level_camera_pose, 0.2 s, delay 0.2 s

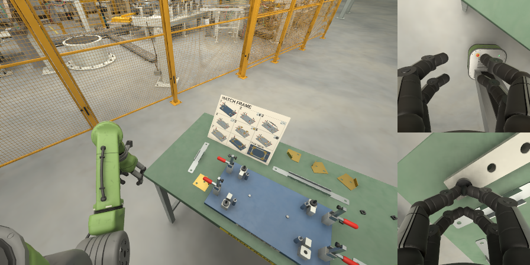R 722 764 -55, 0 100 0, -45 0 89, 5, tips 19 -10 146, 18 11 146, -18 5 146, -18 -6 146. L -273 597 341, 0 100 0, 100 0 -6, 46, tips 18 31 147, 18 -31 147, -18 -31 147, -18 31 147. Base. Camera 1678, 0 70 71, 100 0 0
R681691236500600500455500589005t500500500i500500500m500500500r500500500 L432649335500600500600500494046t500500500i500500500m500500500r500500500 B500500500

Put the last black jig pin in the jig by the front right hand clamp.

R677679241500600500446500584000t500509496i500486494m500486493r500513494
